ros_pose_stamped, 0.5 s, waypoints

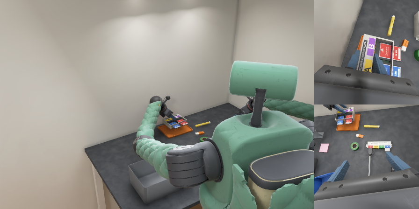R 708 -377 226, 58 28 -77, 44 -90 0, 110. L 1058 -81 84, 17 -62 -77, -97 -26 -1, 39. Base. Camera -661 577 1150, 84 -27 -46, -31 -95 -2
right_pose: {position: {x: 0.7082, y: -0.3774, z: 0.2255}, orientation: {x: -0.916, y: -0.210, z: -0.332, w: 0.077}}
right_gripper: {position: 0.1097}
left_pose: {position: {x: 1.0578, y: -0.0814, z: 0.0838}, orientation: {x: 0.744, y: -0.573, z: 0.275, w: 0.204}}
left_gripper: {position: 0.0394}
base: {forward: 0.0000, left: 0.0000, turn_left: 0.000}

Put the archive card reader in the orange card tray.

right_pose: {position: {x: 0.7068, y: -0.3759, z: 0.2267}, orientation: {x: -0.916, y: -0.210, z: -0.332, w: 0.077}}
right_gripper: {position: 0.1100}
left_pose: {position: {x: 1.0572, y: -0.0810, z: 0.0819}, orientation: {x: 0.744, y: -0.572, z: 0.275, w: 0.207}}
left_gripper: {position: 0.0295}
